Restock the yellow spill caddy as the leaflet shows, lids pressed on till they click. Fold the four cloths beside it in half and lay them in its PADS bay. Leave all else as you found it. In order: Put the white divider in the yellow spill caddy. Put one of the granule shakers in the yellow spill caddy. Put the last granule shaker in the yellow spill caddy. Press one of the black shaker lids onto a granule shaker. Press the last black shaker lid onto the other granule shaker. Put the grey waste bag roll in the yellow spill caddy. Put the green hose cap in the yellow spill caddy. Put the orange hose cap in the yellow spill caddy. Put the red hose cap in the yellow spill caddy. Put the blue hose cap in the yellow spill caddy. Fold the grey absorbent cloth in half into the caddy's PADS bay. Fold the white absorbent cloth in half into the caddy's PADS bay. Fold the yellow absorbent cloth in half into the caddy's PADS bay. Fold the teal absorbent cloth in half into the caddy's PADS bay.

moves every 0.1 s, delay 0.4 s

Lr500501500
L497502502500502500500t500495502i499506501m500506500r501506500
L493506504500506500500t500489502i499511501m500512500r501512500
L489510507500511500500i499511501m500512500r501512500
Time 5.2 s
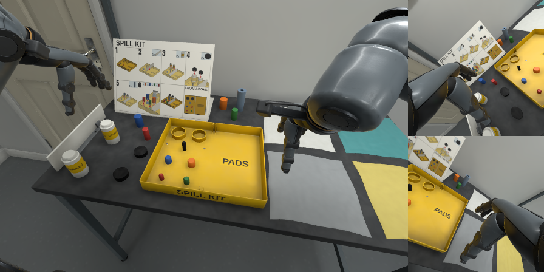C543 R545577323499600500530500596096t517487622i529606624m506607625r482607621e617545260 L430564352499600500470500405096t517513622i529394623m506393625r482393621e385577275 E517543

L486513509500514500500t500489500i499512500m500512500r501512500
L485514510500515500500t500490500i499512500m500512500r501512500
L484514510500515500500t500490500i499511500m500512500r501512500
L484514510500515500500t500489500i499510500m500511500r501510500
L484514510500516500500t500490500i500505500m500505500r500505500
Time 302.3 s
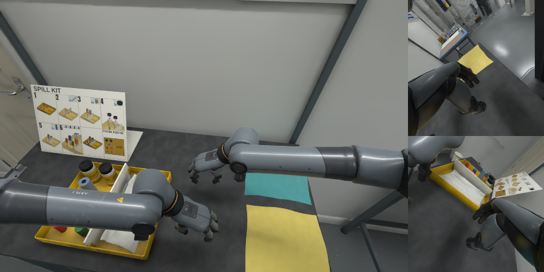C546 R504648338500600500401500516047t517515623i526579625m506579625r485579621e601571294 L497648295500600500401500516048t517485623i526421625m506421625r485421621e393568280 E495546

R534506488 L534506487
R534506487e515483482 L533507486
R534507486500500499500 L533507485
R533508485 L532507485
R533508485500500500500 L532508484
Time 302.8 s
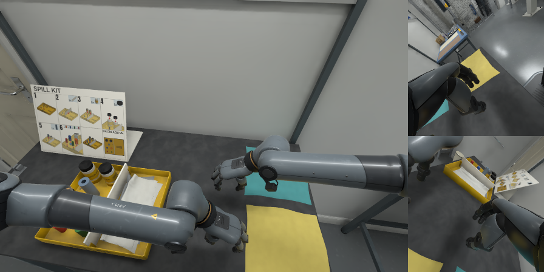C546 R524650332500600500401500517047t517515623i526579625m506579625r485579621e613564283 L517650289500600500402500517048t517485623i526421625m506421625r485421621e407580288 E495546

R534508486 L532508484
R534508485 L532507484
R533508485 L532508485
R532509487500500499500 L532510486
R531512489 L530512488
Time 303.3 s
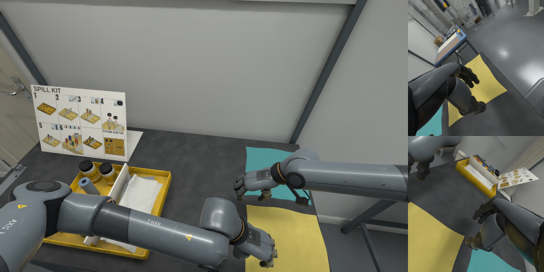C546 R542654325500600500401500517047t517515623i526579625m506579625r485579621e621556273 L535654281500600500402500517048t517485623i526421625m506421625r485421621e423591289 E495546

R529518491 L528517491
R526521494 L525520493
R519518496 L518517496
R512512498 L511512498
R505506499 L504506499
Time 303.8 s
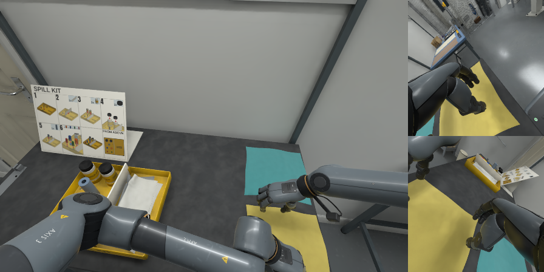C546 R560660317500600500401500517047t517515623i526579625m506579625r485579621e624551264 L553660273500600500402500517048t517485623i526421625m506421625r485421621e441599287 E495546

hold
L499500500
hold
L500501500
R501503500 L500504500
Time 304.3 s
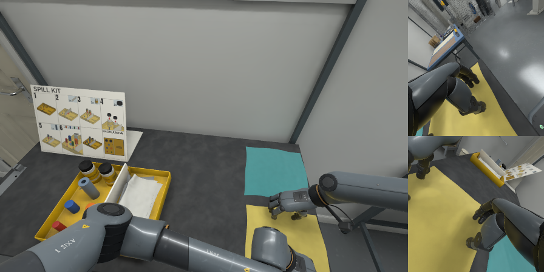C546 R569668315500600500401500517047t517515623i526579625m506579625r485579621e624554262 L561668270500600500402500518048t517485623i526421625m506421625r485421621e450603283 E495546

R501507500 L499507500
R500508500 L499508500
R500507500 L499508501
R500505500 L500506501
R500503500 L499505501
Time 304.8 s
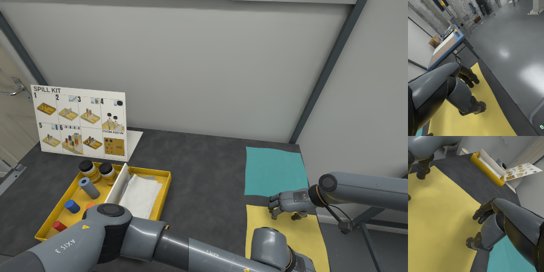C546 R570668315500600500401500517047t517515623i526579625m506579625r485579621e624554262 L561668271500600500402500517048t517485623i526421625m506421625r485421621e450603283 E495546

R501503500
L499504501i500499500
Rm500501500 L499503501
R501502500
Li500499500
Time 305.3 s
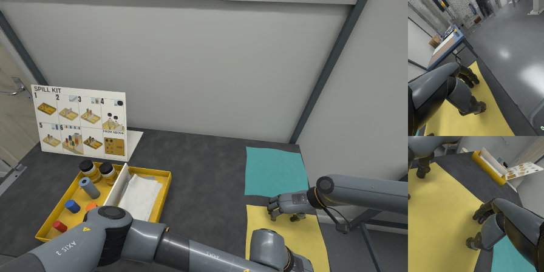C546 R570671315500600500401500517047t517515623i526579625m506578625r485579621e624557263 L562671271501600500402501518048t517486623i526422625m506421624r485421621e451604282 E495546

hold
Rm500501500
Li500498501m500499501
hold
hold
Li500498500
Rt501500501 L499503501500500500500
R501502500500500500500
Lm500499500
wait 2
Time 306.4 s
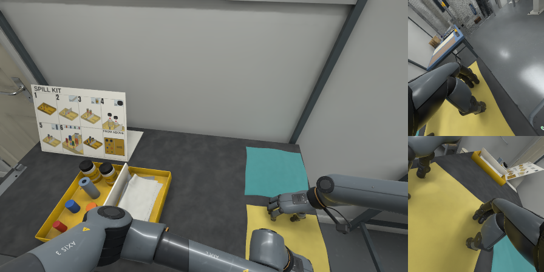C546 R570671315500600500401500517048t517515623i526579625m506579624r485579621e624557263 L562671271501600500402501518047t517485623i526422625m506421625r485421621e451604282 E495546

hold
hold
Rt500505499i500495500m500495500r500495500 Lt500495500i500505500m500505500r500505500
hold
Rm500495500r500495500 Lm500505500r500505500
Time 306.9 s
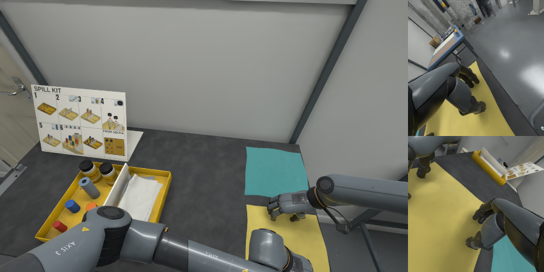C546 R570671315500600500401500517047t517515624i526579625m506579624r485579621e624557263 L561671271501600500402501518048t517485623i527421625m506421625r485421621e450604282 E495546

Rt500504500i500495500m500495500r500495500 Lt500495500i499505500m500505500r500505500
Rt500504500m500495500r500495500 Li499506500m500505500r500505500
Ri500495500m500495500r500495500 Lt500495500m500505500r500505500
Rt500505500i499494500m500495500r500495500 Lt500495500i499507500m500505500r500505500
Ri500499500m500495500r500495500 Lt500495500i500502499m500505500r500505500
Rt500505500m500495500r500495500 L499503501t500494500m500506500r500505500
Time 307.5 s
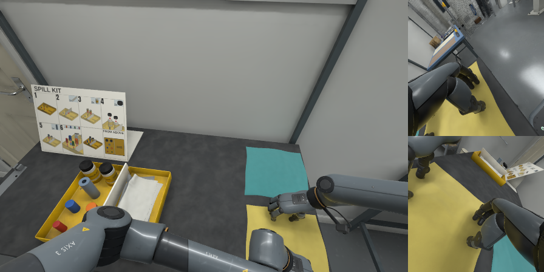C546 R570671315500600500401500517040t517518623i526577625m506572624r485572621e624557263 L561671271501600500402501518042t517483624i526423625m506427625r485428621e450604282 E495546

Rt500505500m500495500r500495500 Lt500494500m500506500r500505500
Rt500506500m500495500r500495500 Lt500494500m500506500r500505500
Rt500506500m500495500r500495500 Lt500493499m500506499r500505500
Rt500502499m500495500r500495500 Lt501498499i500499500m500506499r500505500
Rm500495500r500495500 Lm500505500r500505500
